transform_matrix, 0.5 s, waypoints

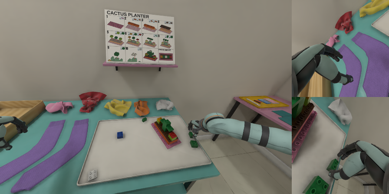R 516 -417 37, 0 0 -100, 96 -26 0, 43, tips 13 11 104, 18 67 105, 3 67 105. L 522 336 187, 0 0 -100, -100 -8 0, 53, tips 13 -6 104, 18 -72 106, 3 -72 105. Base. Head -15 18. Camera 209 -24 502, 83 -24 -51, -25 -97 6
right matrix: 0.263 0.965 -0.001 0.516 0.965 -0.263 -0.002 -0.417 -0.002 0.000 -1.000 0.037; gripper: 0.043; thumb: 0.013 0.011 0.104; index: 0.018 0.067 0.105; middle: 0.003 0.067 0.105
left matrix: 0.081 -0.997 0.000 0.522 -0.997 -0.081 0.001 0.336 -0.001 0.000 -1.000 0.187; gripper: 0.053; thumb: 0.013 -0.006 0.104; index: 0.018 -0.072 0.106; middle: 0.003 -0.072 0.105
base: 0.000 0.000 0.000
head: -0.257 0.310

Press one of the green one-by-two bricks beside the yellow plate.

right matrix: 0.263 0.965 0.000 0.515 0.965 -0.263 -0.003 -0.417 -0.003 0.001 -1.000 0.026
left matrix: 0.081 -0.997 0.001 0.522 -0.997 -0.081 0.000 0.336 0.000 -0.001 -1.000 0.187; thumb: 0.013 -0.007 0.105
head: -0.257 0.311
